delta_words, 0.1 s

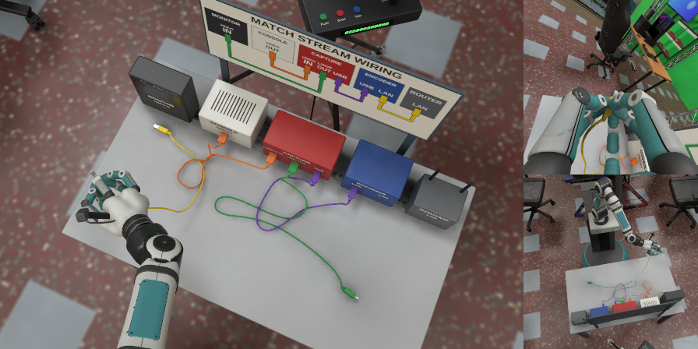R -334 1103 326, -60 40 69, 80 27 54, 9, tips 0 -12 141, 8 -4 139, 7 8 140, -5 14 142, -12 -9 142. Base. Camera 1403, 0 95 30, 100 0 0

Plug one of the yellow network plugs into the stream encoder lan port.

R left 2 up 33 near 33 tipaway 3 cw 2 tipleft 2 close 9t500505497i494503496m494493494r504487492l512509491 B500500500
